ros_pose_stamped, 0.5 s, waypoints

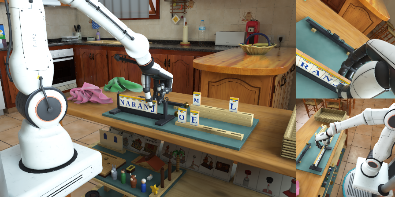R 544 -78 92, 3 1 -100, 100 -3 3, 23, tips 21 44 177, 34 88 178, 9 89 178, -14 57 90, -30 56 82. Camera -351 -650 425, 79 54 -29, 56 -83 -1
pose: {position: {x: 0.5441, y: -0.0778, z: 0.0925}, orientation: {x: 0.718, y: 0.696, z: 0.011, w: 0.007}}
gripper: {position: 0.0231}
thumb: {thumb_x: 0.0215, thumb_y: 0.0444, thumb_z: 0.1766}
index: {index_x: 0.0341, index_y: 0.0883, index_z: 0.1782}
middle: {middle_x: 0.0093, middle_y: 0.0892, middle_z: 0.1780}
ring: {ring_x: -0.0139, ring_y: 0.0570, ring_z: 0.0904}
little: {little_x: -0.0303, little_y: 0.0556, little_z: 0.0819}

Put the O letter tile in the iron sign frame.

pose: {position: {x: 0.5469, y: -0.1001, z: 0.1525}, orientation: {x: 0.718, y: 0.696, z: 0.011, w: 0.008}}
gripper: {position: 0.0233}
thumb: {thumb_x: 0.0217, thumb_y: 0.0443, thumb_z: 0.1766}
index: {index_x: 0.0341, index_y: 0.0893, index_z: 0.1782}
middle: {middle_x: 0.0093, middle_y: 0.0893, middle_z: 0.1779}
ring: {ring_x: -0.0142, ring_y: 0.0564, ring_z: 0.0926}
little: {little_x: -0.0304, little_y: 0.0561, little_z: 0.0842}
